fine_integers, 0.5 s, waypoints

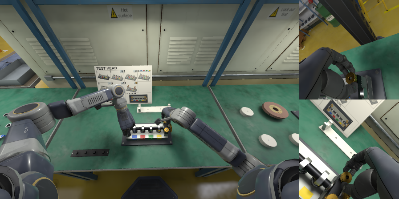R 450 -105 122, -1 1 -100, 98 22 0, 19, tips 14 29 124, 24 63 125, 6 63 124, -10 43 56, -22 42 51. L 393 126 121, 0 0 -100, 92 39 0, 19, tips 16 -29 124, 24 -62 125, 6 -63 125, -10 -43 56, -22 -42 51. Base. Camera 111 -2 710, 66 -1 -75, -2 -100 0
45040,-10505,12187,-19554,-24443,-52,1852,1382,2939,12410,2360,6321,12523,569,6260,12442,-983,4304,5606,-2213,4188,5105,39266,12605,12083,17358,26123,-26,1855,1564,-2933,12420,2356,-6244,12528,595,-6333,12466,-1024,-4280,5610,-2189,-4173,5114,0,0,0

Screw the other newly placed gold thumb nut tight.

45076,-10499,12162,-23811,-20487,-3,2396,1413,2639,12459,2360,6695,12546,566,6616,12483,-990,4323,5591,-2160,4136,5124,39277,12513,12034,21873,22523,3,2424,1571,-2580,12446,2360,-6563,12523,601,-6686,12478,-1055,-4287,5594,-2146,-4171,5106,11,-5,1
